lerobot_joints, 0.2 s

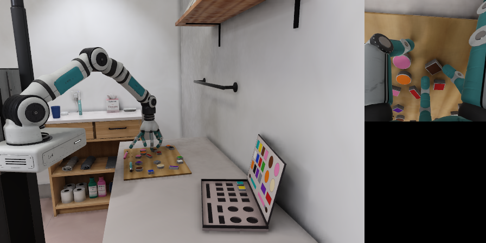R joints -63 53 75 0 51 95, 356 578 38, 0 0 -100, 85 -52 0, 66, tips 0 -41 147, 108 -35 134, 24 33 147, -24 33 147, -112 -36 129. Torso joints 663. Base. Camera 717 -851 474, -12 97 -20, 99 12 -2
{"j1.pos": -62.8, "j2.pos": 53.0, "j3.pos": 75.4, "j4.pos": -0.1, "j5.pos": 51.5, "j6.pos": 94.5, "grip.pos": 41, "thumb_x.pos": 0.0, "thumb_y.pos": -41.0, "thumb_z.pos": 146.6, "index_x.pos": 107.6, "index_y.pos": -34.8, "index_z.pos": 133.9, "middle_x.pos": 23.8, "middle_y.pos": 32.9, "middle_z.pos": 146.7, "ring_x.pos": -23.8, "ring_y.pos": 33.0, "ring_z.pos": 146.6, "little_x.pos": -112.3, "little_y.pos": -36.4, "little_z.pos": 129.4, "t1.pos": 663.4, "forward.pos": 0.0, "left.pos": 0.0, "turn_left.pos": 0.0}

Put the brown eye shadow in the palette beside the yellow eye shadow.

{"j1.pos": -62.8, "j2.pos": 54.0, "j3.pos": 75.2, "j4.pos": -0.1, "j5.pos": 50.6, "j6.pos": 94.5, "grip.pos": 39, "thumb_x.pos": 0.0, "thumb_y.pos": -37.5, "thumb_z.pos": 146.6, "index_x.pos": 112.6, "index_y.pos": -36.8, "index_z.pos": 128.9, "middle_x.pos": 21.8, "middle_y.pos": 29.9, "middle_z.pos": 146.7, "ring_x.pos": -21.8, "ring_y.pos": 30.5, "ring_z.pos": 146.6, "little_x.pos": -112.4, "little_y.pos": -36.6, "little_z.pos": 129.4, "t1.pos": 663.5, "forward.pos": 0.0, "left.pos": 0.0, "turn_left.pos": 0.0}
